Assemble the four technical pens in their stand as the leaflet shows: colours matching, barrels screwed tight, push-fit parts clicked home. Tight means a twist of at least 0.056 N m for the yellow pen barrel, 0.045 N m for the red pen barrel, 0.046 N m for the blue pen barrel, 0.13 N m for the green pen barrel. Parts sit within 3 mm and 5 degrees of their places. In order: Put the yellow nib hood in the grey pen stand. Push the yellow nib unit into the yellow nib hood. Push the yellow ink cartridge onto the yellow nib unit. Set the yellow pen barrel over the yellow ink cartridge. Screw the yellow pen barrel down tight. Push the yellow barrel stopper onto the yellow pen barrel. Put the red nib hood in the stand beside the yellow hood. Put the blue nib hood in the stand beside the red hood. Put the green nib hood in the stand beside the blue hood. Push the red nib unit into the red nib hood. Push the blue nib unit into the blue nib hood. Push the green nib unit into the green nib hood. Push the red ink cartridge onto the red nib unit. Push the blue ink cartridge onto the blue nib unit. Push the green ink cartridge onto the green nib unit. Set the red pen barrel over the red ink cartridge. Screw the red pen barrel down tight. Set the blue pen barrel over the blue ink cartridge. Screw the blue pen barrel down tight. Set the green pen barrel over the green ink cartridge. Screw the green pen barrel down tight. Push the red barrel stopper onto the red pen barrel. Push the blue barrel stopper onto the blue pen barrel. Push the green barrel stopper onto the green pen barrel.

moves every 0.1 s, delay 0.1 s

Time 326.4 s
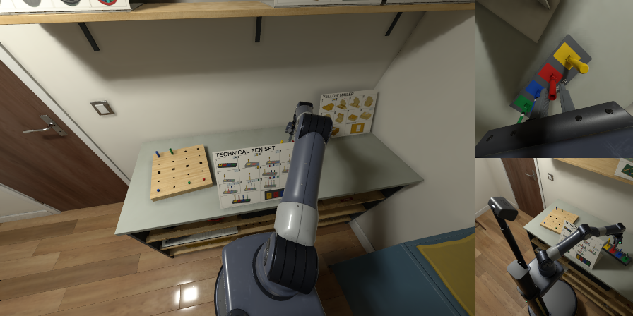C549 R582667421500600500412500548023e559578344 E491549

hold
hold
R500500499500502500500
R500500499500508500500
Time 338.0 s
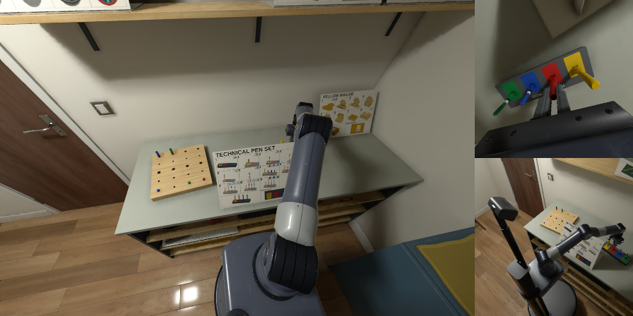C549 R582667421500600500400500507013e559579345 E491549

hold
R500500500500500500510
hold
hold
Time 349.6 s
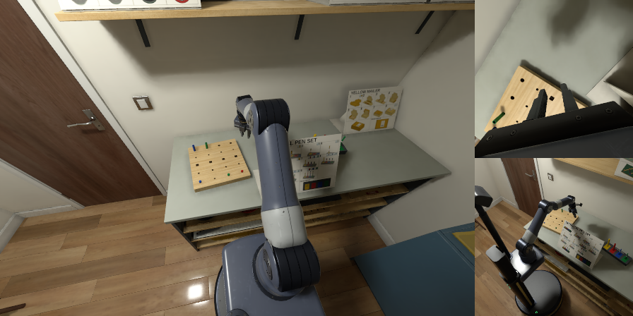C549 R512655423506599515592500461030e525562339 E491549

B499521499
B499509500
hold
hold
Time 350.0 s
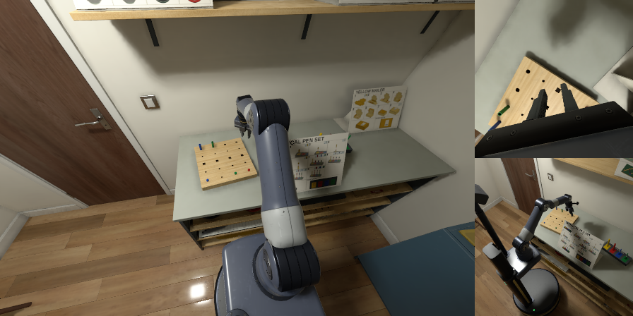C549 R512655423506599515592500461030e522562338 E491549

hold
hold
R492492499501498500500
R482486500501496499500
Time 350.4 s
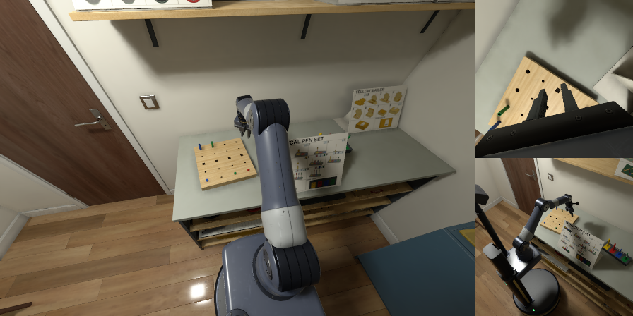C549 R512655423506599515592500461030e522562338 E491549

R468491501502492499500
R457500501502489499500
R450506501503488499500
R448509501503488500500
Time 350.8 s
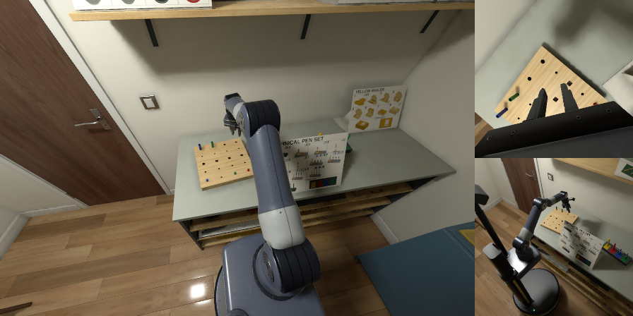C549 R498652424506598518596500471030e516563337 E491549

R447510502504488500500
R447510502504487500500
R446511501503487500500
R448511502503487500500
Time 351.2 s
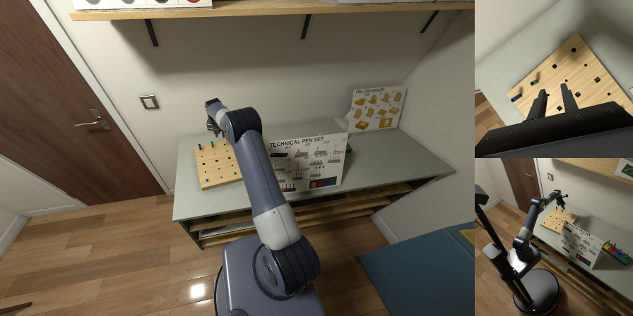C549 R472657425502597524600500492030e504569337 E491549

R448511502504487500500
R450512502504488501500
R456515501503490501500
R464518501502491501500
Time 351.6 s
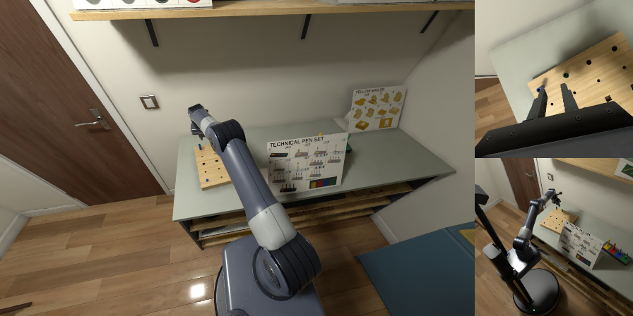C549 R449663426497596529599500511030e493580338 E491549

R477517501502494501500
R490513500
R498506500
hold
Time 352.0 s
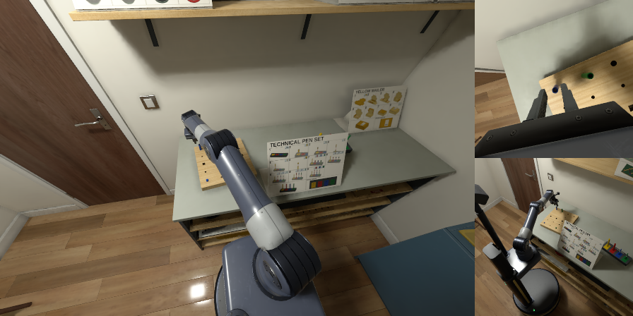C549 R440669426494595530598500518030e488590339 E491549

R501499499
hold
hold
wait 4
R501506500
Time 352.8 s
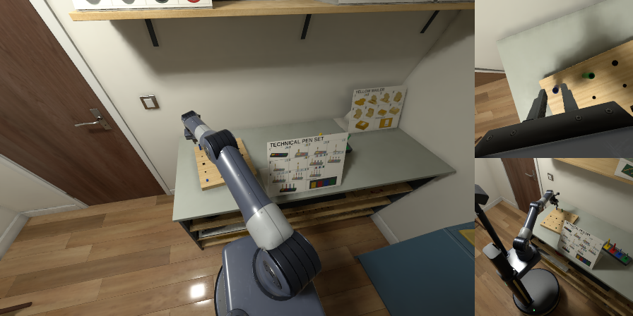C549 R440670426494595530598500518030e488591339 E491549

R501514500
R502517500
R502516499
R501513499
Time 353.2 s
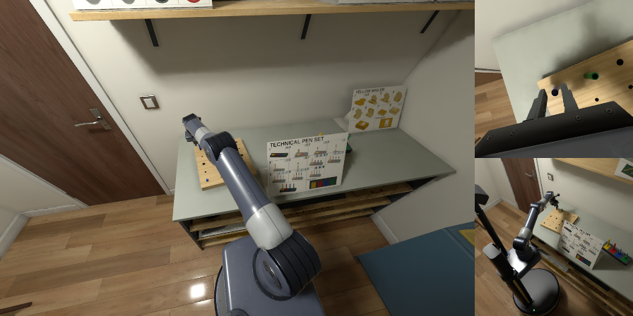C549 R440675426494595530598500518030e487594340 E491549

R501509499
R501504499
R501501499
hold
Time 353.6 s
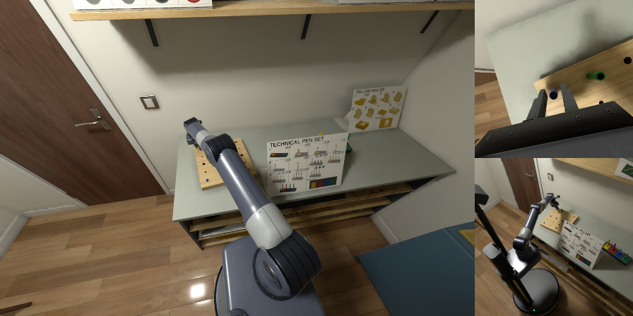C549 R440680426494595530598500518030e487596340 E491549

R501499500500499500470
R501498500
hold
hold
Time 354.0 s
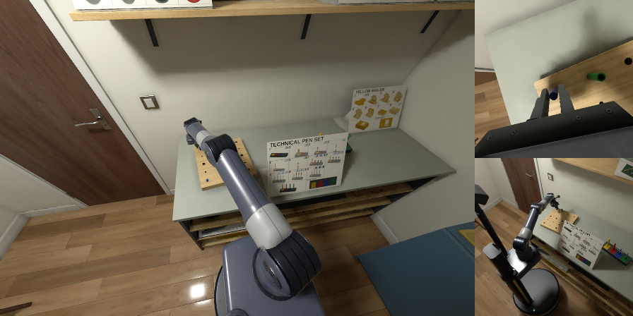C549 R440680426494595530598500519021e487597340 E491549

hold
hold
R501499499
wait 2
R501489499
R501479499
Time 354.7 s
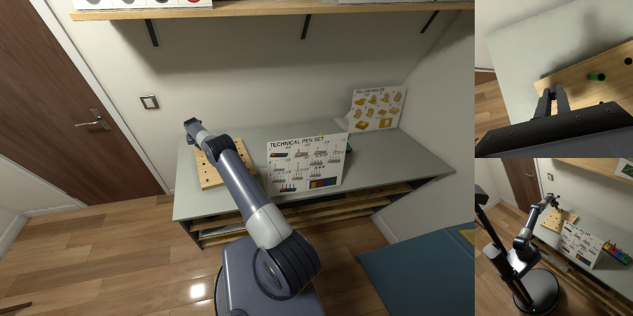C549 R440680426494595530598500519013e487597340 E491549

R503473499
R506474498500501500500
R515474499
R525476499
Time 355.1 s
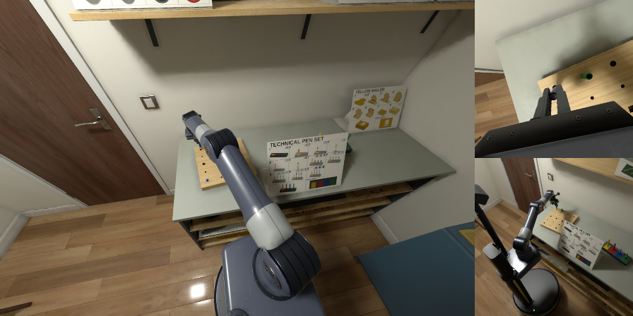C549 R442669426494595531598500518013e488590339 E491549

R536481499
R544487498500501500500
R549493498
R551496498500501500500
